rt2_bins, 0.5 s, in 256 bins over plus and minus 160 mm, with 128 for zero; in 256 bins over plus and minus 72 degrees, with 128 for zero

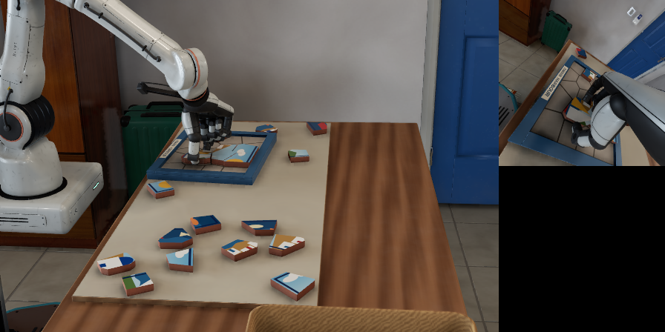R 492 64 38, -1 0 -100, 15 99 -1, 36, tips 22 27 164, 21 106 166, 9 64 89, -15 61 80, -31 59 72. Base. Camera 847 -1635 697, -13 92 -37, 99 12 -3

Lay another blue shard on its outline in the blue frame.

0 128 128 144 128 128 128 180 128 124 134 128 131 133 128 127 132 128 128 131 128 127 130 128 128 128
